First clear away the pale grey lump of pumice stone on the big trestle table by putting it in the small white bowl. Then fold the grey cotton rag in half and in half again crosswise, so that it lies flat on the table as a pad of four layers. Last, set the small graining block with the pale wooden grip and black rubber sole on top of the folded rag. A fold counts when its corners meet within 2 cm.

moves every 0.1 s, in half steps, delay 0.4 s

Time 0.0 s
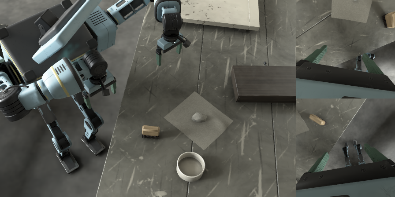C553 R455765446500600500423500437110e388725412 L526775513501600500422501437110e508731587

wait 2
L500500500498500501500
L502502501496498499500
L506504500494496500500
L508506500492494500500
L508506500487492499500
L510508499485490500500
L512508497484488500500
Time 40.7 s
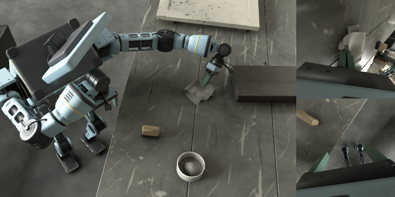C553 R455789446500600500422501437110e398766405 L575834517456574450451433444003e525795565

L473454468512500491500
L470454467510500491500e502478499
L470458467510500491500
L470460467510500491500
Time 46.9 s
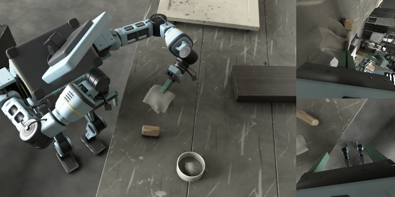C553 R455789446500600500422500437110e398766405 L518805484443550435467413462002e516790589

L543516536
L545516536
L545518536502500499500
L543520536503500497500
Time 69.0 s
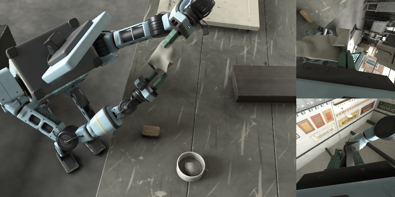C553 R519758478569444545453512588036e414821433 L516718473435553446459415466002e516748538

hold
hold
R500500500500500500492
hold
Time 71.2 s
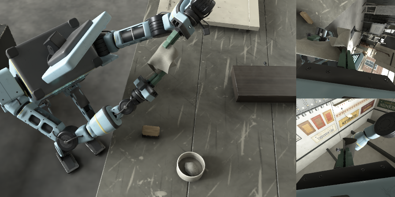C553 R519757478570444544450506587003e414821433 L518719471438551441462414465002e516748539

R496496499544472542500 L551542482493468504500
R496496499544472542500 L552558486493472504500
R496498499546474541500e496476478 L553566488495474503500
R495498497546474541500 L551566490495474503500
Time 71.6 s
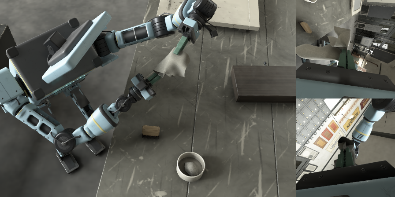C553 R518757477576450541441471575003e413818428 L528722467449546427474411463002e520754545

R496496499546474541500 L542558493494478502500
R496494499544474542500e494468479 L531544494496484501500
R494496500544474540500 L518524497498492501500
R494496500543474538500 L506508498
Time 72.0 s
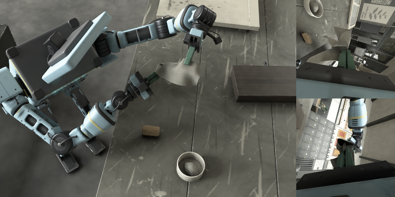C553 R518756477582460542443432546003e412813422 L539734464465540415484409463002e523765554

R496498499535480532500
R496498501525486522500 L500500500500500500528
R498500501511492511500
hold
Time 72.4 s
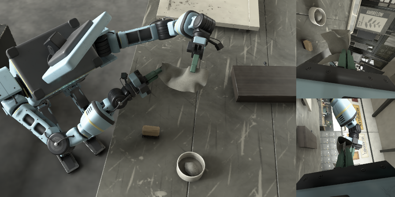C553 R516755477583472547466406504003e411806418 L546743462475537411490407464002e524772560

R500500500500500500500
hold
hold
R500498500502500501500 L501498504500500500540
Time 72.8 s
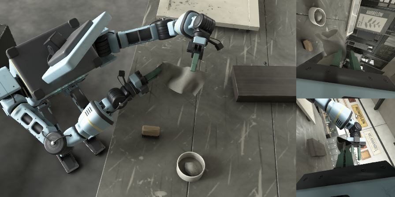C553 R516754477583476551479403487003e410801415 L546743462475537411490407464024e524772560

R499498498511500511500 L508492521
R501496496522498521500 L518488543
R501494496531498531500 L527484571501500502500
R501492496538498540500 L527486586505498509500
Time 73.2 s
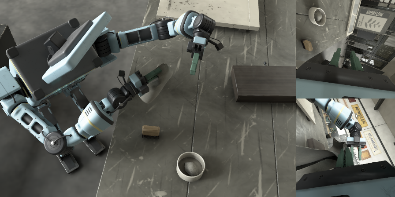C553 R516754477583476551479403487003e410801415 L546743462475537411490407464030e524772560

R501494496542498542500 L519498578512494530500
R501494496542496542500 L507512556522492552500
R500494494542496542500 L501522543529490563500
R498494494542498542500e507478504 L498526540530490565500
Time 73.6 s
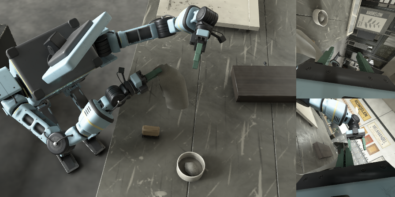C553 R516754476586482548497405469003e411804417 L550741473475537411491407464070e524772563

R499494496542498542500e502466493 L497528544530490565500
R499492496542498542500 L495528545530490565500
R499494496543496544500e504466499 L495528543530490565500e494506518
R498494499542496542500e503460495 L497528542528490565500
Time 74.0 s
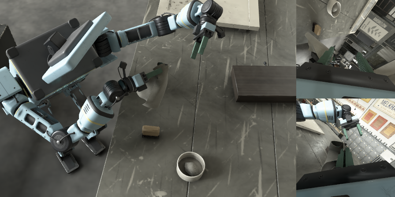C553 R516752475588495547526423442003e414805422 L552743486466541415528418450070e523771567

R497494497542498542500 L497524544527490563500
R497494497542498541500 L499524542529490561500
R498494499534496534500e502474501 L498520532524492550500
R499494498526498526500e495466491 L498514523516494535500
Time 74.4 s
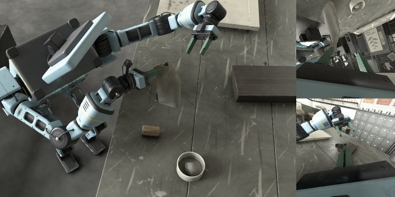C553 R516751474586507550548457423003e415798422 L551749495454539421564453439070e522773570

R499496498514500515500 L497506511507498519500
L499502504
hold
hold
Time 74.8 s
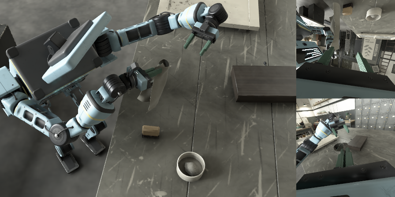C553 R515750474582516555556494418003e416792422 L550754503445532423580494440070e522776574

hold
hold
hold
hold
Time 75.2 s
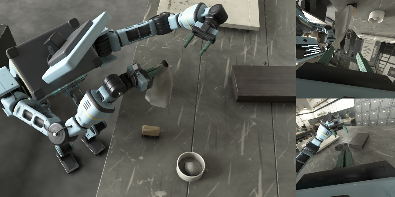C553 R515749473581517556556500417003e416789421 L550754504443531424580500440070e521777575

hold
hold
hold
hold
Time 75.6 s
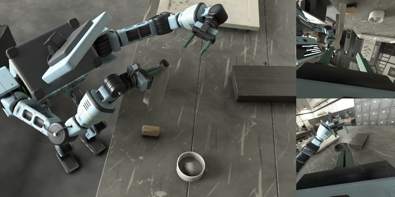C553 R515749474581517556556500417003e416789421 L550754504443531424580500440070e521777575

hold
hold
hold
hold
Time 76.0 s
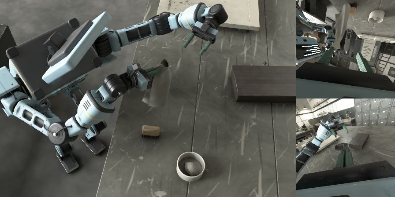C553 R515749474581517556556500417003e416789421 L550754504443531424580499440070e521777575

hold
hold
hold
hold
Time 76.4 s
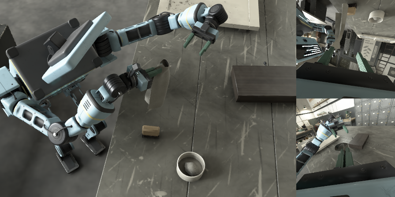C553 R515749474581517556556500417003e416789421 L550754504443531424580499440070e521777575

hold
hold
hold
hold
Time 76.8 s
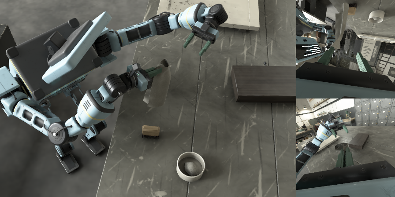C553 R515749474581517556556500417003e416789421 L550754504443531424580499440070e521777575

hold
hold
hold
hold
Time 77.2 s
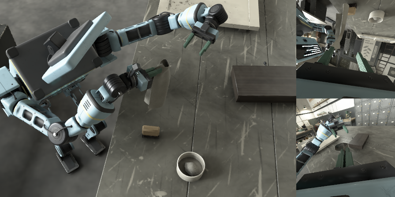C553 R515749474581517556556500417003e416789421 L550754504443531424580499440070e521777575

hold
hold
hold
hold
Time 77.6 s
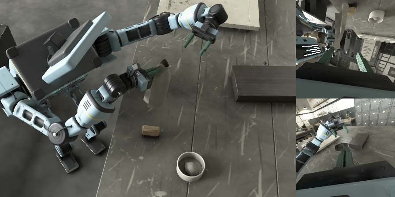C553 R515749474581517556556500417003e416789421 L550754504443531424580499440070e521777575

hold
hold
hold
hold
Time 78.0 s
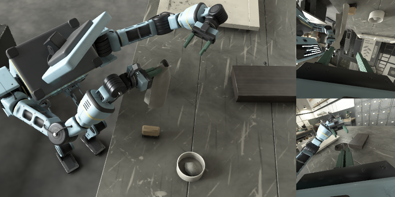C553 R515749474581517556556500417003e416789421 L550754504443531424580499440070e521777575

hold
hold
hold
L488492493509502494510
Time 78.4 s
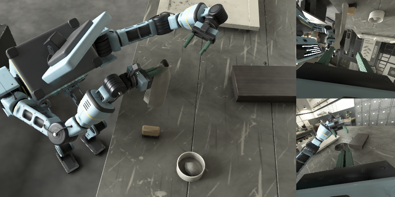C553 R515749474581517556556500417003e416789421 L550754504443531424580499440070e521777575

L475484484517504487500
L467476478522508482500
L465474476524508481500
L462474475524508481500
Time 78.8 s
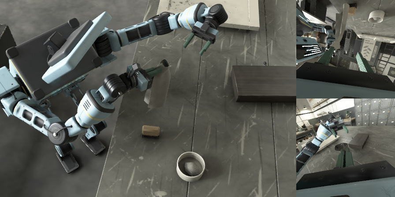C553 R515749474581517556556500417003e416789421 L550754504444532424580500440070e521777575

L462476475523508479500
L462482475525510479500
L460488474523512479500e493456467
L459494472523512477500e486454479
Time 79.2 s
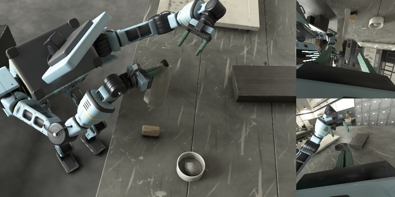C553 R515749474581517556556500417003e416789421 L543749499445551433577499436080e522771569

L462498473521512478500e483452484
L465502476520510480500e486458485
L472504481517508485500e488470487
L484504488508506492500e492480494
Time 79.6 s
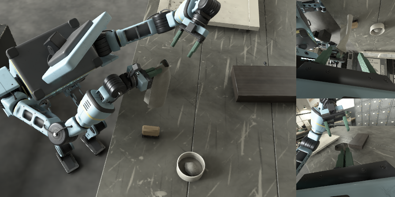C553 R515750473581517556556500417003e416789421 L535746494450569448572500430080e521762561

L495502495e498494499
L501500502500500500500
L501500502
L500500500
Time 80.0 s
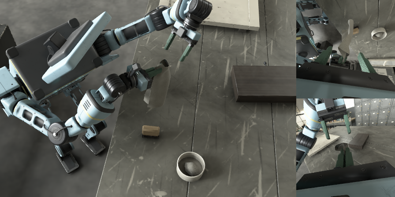C553 R515749474581517556556500417003e416789421 L528746489457581461567500426080e519753558

hold
hold
L489510490
L480522480500502500500e510518497
L473528476e514528496
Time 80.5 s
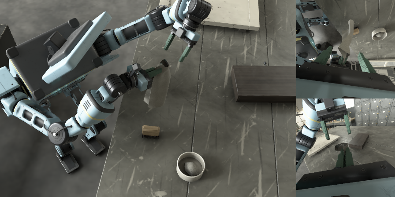C553 R515749473581517556556500417003e416789421 L528746489457582462566500425080e518752558

L472530474500502500500e513530494
L470530475500502500500
L470530475500502500500
L473526476500502500500
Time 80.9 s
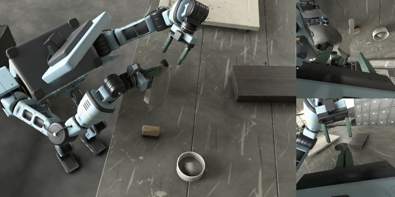C553 R515749474581517556556500417003e416789421 L525750486457582463566500424080e519754558

L478522479500504500492
L490514486500506500500
L502506491500508500500
L509500494498506501492
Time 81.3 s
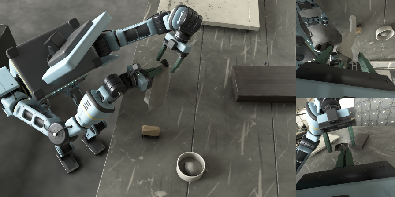C553 R515749474581517556556500417003e416789421 L519755481457582463565500424080e521759557

L509500494
L507500494500500500492
L505500497
L501500498500500500492
